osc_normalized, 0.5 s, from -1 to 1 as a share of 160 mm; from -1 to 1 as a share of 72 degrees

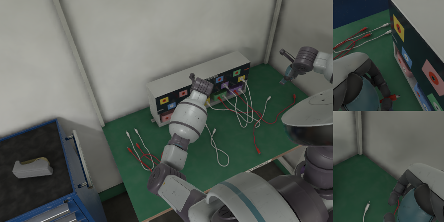R 619 -533 213, 21 26 -94, 34 -92 -17, 6, tips 24 39 134, 26 78 135, 9 54 93. L 752 -56 107, 26 -39 -88, -7 -92 39, 0, tips 25 -46 133, 27 -69 136, 9 -55 83. Base. Camera -124 405 1190, 64 -25 -73, -43 -90 -8

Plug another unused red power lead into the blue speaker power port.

[0.000, 0.000, 0.000, 0.000, 0.000, 0.000, 0.88, 0.000, 0.000, 0.000, 0.000, 0.000, 0.000, 0.000, 0.000, 0.000, 0.051, -0.077, -0.345, -0.012, -0.001, 0.034, 1.00, 0.004, -0.020, -0.018, 0.007, 0.020, -0.018, 0.000, -0.002, -0.013, 0.000, 0.000, 0.000]
